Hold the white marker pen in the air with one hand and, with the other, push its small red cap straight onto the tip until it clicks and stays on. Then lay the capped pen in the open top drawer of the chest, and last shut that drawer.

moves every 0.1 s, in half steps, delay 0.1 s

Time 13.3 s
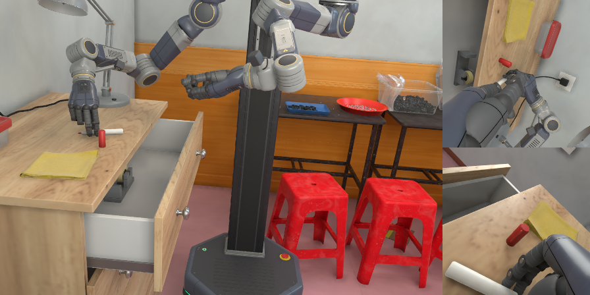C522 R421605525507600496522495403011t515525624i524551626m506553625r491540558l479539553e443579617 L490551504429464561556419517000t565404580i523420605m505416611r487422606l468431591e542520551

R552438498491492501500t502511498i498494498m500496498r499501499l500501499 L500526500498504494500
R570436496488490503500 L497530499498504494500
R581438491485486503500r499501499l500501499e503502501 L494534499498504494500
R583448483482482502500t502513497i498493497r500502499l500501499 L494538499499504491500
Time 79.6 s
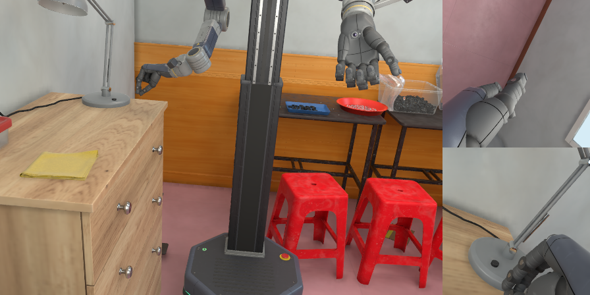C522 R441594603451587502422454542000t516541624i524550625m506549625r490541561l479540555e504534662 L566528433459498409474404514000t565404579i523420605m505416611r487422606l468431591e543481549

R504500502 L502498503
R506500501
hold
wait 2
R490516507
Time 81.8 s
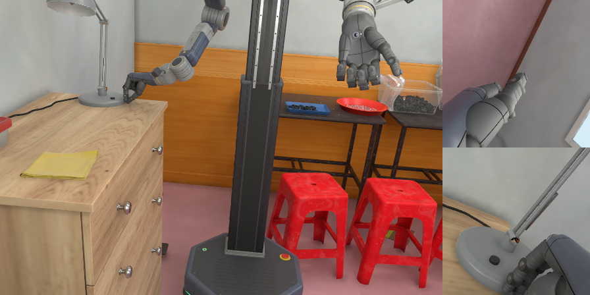C522 R427605616451587501421455542000t515538624i523545624m506547624r490541561l479540555e503532664 L567528433458498409474404514000t565404579i523420605m505416611r487422606l468431591e543481550

R477502537
R478502539t502505499
R480502538
R485502527t502505498i502506502
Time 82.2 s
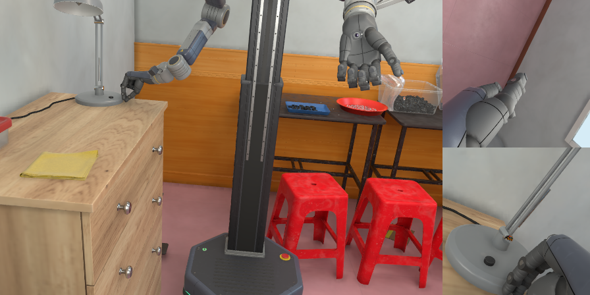C522 R424605621451587501421455541000t514537624i522544622m506547624r490541561l479540555e503530666 L567528433458498409474404514000t565404579i523420605m505416611r487422606l468431591e543481549

R492502513i502506502 L496498505
hold
Rt501503499
hold
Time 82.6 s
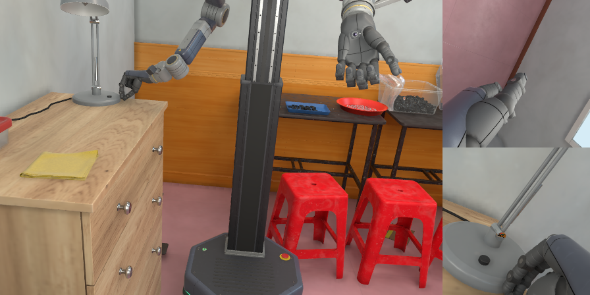C522 R422605624451587502421454542000t515538623i523547623m506548624r490541561l479540555e503529667 L566528434458498409474404514000t565404579i523420605m505416611r487422606l468431591e542481550

hold
hold
hold
Rt501503499
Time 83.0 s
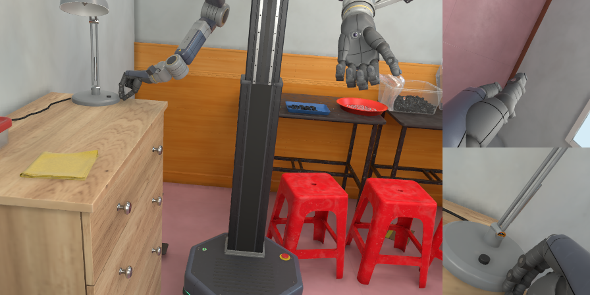C522 R422605624451587502422454542000t515538623i523548624m506548624r490541561l479540555e503529666 L566528434459498409474404514000t565404579i523420605m505416611r487422606l468431591e543481549

hold
Ri501502501
hold
Rt501503500i500501501
R511498495
R529492485500502500500t501504500e502500499
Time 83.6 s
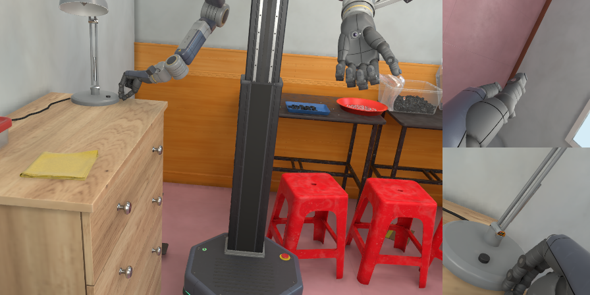C522 R422605624450587502422454542000t515539623i524549625m506548624r490541561l479540555e503529666 L566528433459498409474404514000t565404579i523420605m505416611r487422606l468431591e543481549

R531490467502508499500
R521492445502516496500t500503499
R508496429504522495500t500503499i500499500
R499498423504524495500
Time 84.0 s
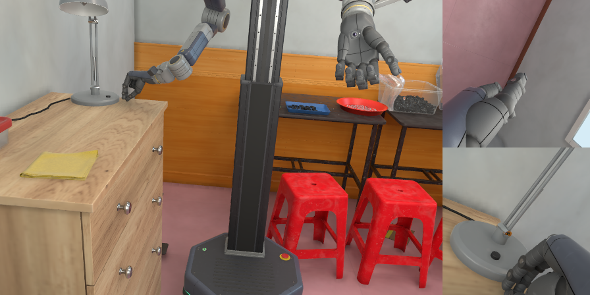C522 R427604615452588508425455548000t516540624i524550625m506549625r490541561l479540555e504534662 L566528434459498409474404514000t565404579i523420605m505416611r487422606l468431591e543481549

R485502428504526495500i499498499
R467504438505526494500t500503499
R456504453504524495500
R451504468502522496500
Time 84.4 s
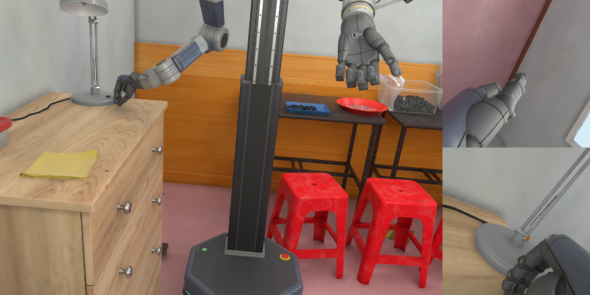C522 R422605600459589519433456560000t515540624i524550625m506549625r490541561l479540555e502550641 L566528433459498409474404514000t565404579i523420605m505416611r487422606l468431591e543481549

R459504489503516498500t500504499
R473500511502508499500
R486498526
R494498531
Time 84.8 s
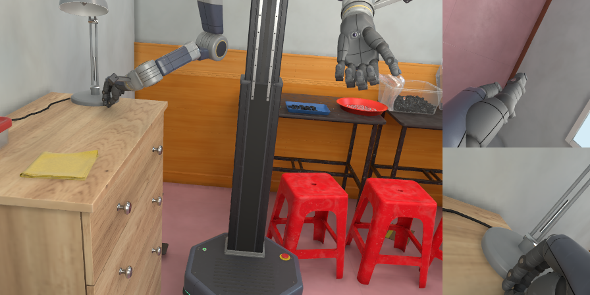C522 R414605598463589525439456566000t515540624i524550625m506549625r490541561l479540555e501556626 L566528433459498409474404514000t565404579i523420605m505416611r487422606l468431591e542481550

R499498530t500504499
R501498530
R503498529
R503500537
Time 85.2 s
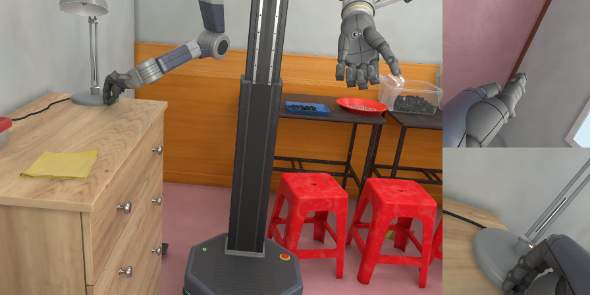C522 R413605604462590524438457566000t515539624i523548624m506547623r490541561l479540555e502554630 L566528433459498409474404514000t565404579i523420605m505416611r487422606l468431591e542481550

R502502535
L501494509
R500502524 L500494510
Rt500505499
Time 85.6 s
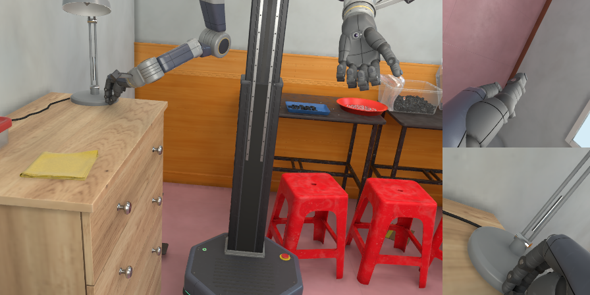C522 R414605606462590523438457566000t515539624i523547624m506546623r490541561l479540555e503553633 L567528433458498409474404514000t565404579i523420605m505416611r487422606l468431591e542481550

R501502516m500503501 L502498503
hold
Ri501502501m500502501 L502498503
R500502510
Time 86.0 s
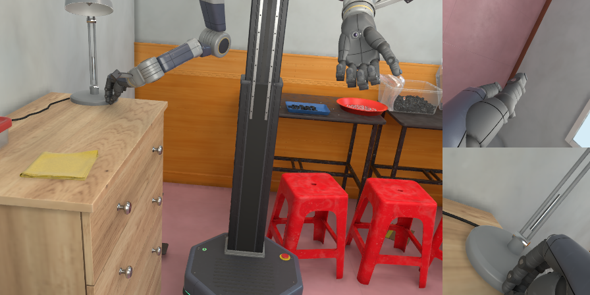C522 R414605608462589524438457566000t515539625i523547624m506548623r490541561l479540555e503553633 L566528433458498409474404514000t565404579i523420605m505416611r487422606l468431591e542481550

L499498503
hold
hold
hold
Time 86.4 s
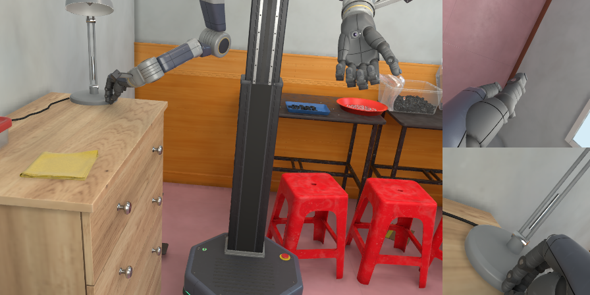C522 R414605608462589524439456566000t515540625i524548624m506548624r490541561l479540555e503553633 L566528433459498409474404514000t565404579i523420605m505416611r487422606l468431591e542481550

hold
R501502504
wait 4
R513492491
R528484476 L502498503
